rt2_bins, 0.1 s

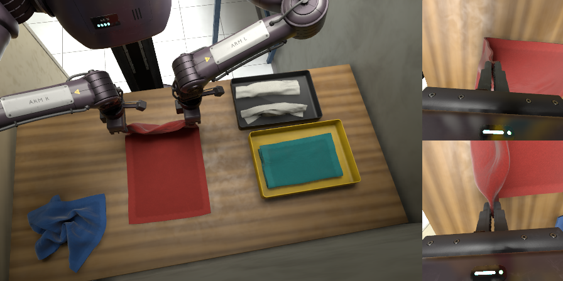R 275 -104 99, 5 -1 -100, 98 -17 5, 5. L 328 119 129, 5 -1 -100, 98 -17 5, 4. Base. Camera 701 29 1012, -30 14 -94, 32 95 3

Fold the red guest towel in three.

0 132 127 126 127 117 128 255 134 127 125 128 121 128 255 128 128 128
